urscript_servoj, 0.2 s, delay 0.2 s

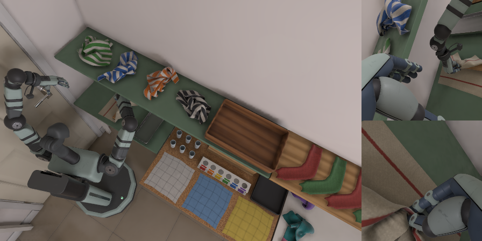R joints 134 17 42 80 26 -46 -75, 553 -84 46, -5 -16 -99, 35 92 -17, 0, tips 13 30 105, 18 41 105, 4 39 105, -11 38 103. L joints 170 14 38 43 -46 -103 23, 347 104 462, 6 5 -100, -66 76 0, 81, tips 13 10 103, 18 -89 104, 3 -90 105, -11 -90 102. Torso joints 438. Base. Camera -144 -602 1431, 42 3 -91, 19 -98 6
servoj([2.3417, 0.2995, 0.7289, 1.3977, 0.4576, -0.8003, -1.3120]) # right
rq_move(255) # right
set_thumb([0.013, 0.030, 0.105]) # right
set_index([0.018, 0.041, 0.105]) # right
set_middle([0.004, 0.039, 0.105]) # right
set_ring([-0.011, 0.038, 0.103]) # right
servoj([2.9736, 0.2365, 0.6646, 0.7569, -0.7973, -1.8026, 0.3929]) # left
rq_move(0) # left
set_thumb([0.013, 0.010, 0.103]) # left
set_index([0.018, -0.089, 0.104]) # left
set_middle([0.003, -0.090, 0.105]) # left
set_ring([-0.011, -0.090, 0.102]) # left
set_torso([0.438])
set_base([0.000, 0.000, 0.0000])

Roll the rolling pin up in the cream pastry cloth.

servoj([2.3312, 0.2933, 0.7324, 1.3936, 0.4544, -0.7944, -1.3063]) # right
rq_move(151) # right
set_thumb([0.013, 0.014, 0.105]) # right
set_index([0.018, 0.063, 0.106]) # right
set_middle([0.004, 0.061, 0.105]) # right
set_ring([-0.011, 0.061, 0.102]) # right
servoj([2.9741, 0.2361, 0.6665, 0.7554, -0.7953, -1.8045, 0.3923]) # left
set_base([0.000, 0.000, 0.0001])
